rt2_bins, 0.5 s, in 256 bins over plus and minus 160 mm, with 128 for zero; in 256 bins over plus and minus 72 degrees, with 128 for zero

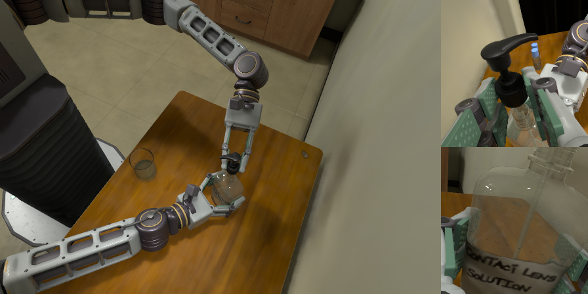R 757 107 843, 49 84 -25, 87 -50 0, 80. L 750 116 982, 24 -88 -42, -97 -26 0, 28. Camera 802 -172 1524, -16 50 -85, 90 43 8

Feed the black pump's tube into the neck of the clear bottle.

0 128 128 128 128 128 128 87 129 127 113 128 128 128 254
